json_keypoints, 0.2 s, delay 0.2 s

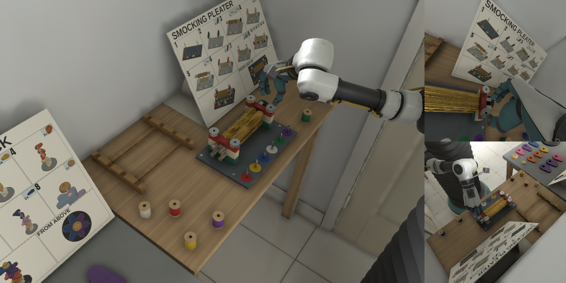R 453 -449 129, 2 -4 -100, 57 -82 5, 33, tips 15 23 124, 23 71 125, 6 71 125, -10 40 66, -21 39 59. Base. Camera 536 402 789, 6 -70 -71, -99 -12 3
{"arm": {"points": [450.9, -444.3, 248.5, 438.0, -427.6, 127.4, 468.6, -471.1, 129.8], "thumb": [15.0, 22.9, 124.0], "index": [23.4, 71.2, 125.0], "middle": [6.1, 71.0, 125.0], "ring": [-9.7, 40.1, 66.0], "little": [-21.0, 39.1, 59.3]}, "base": [0.0, 0.0, 0.000]}

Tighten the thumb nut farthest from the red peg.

{"arm": {"points": [463.8, -455.4, 254.6, 444.3, -443.6, 133.9, 489.1, -471.2, 135.4], "thumb": [15.0, 22.4, 123.9], "index": [23.4, 70.2, 125.0], "middle": [6.4, 70.5, 125.7], "ring": [-10.5, 40.1, 65.6], "little": [-21.7, 39.1, 58.8]}, "base": [-0.2, 0.1, 0.000]}
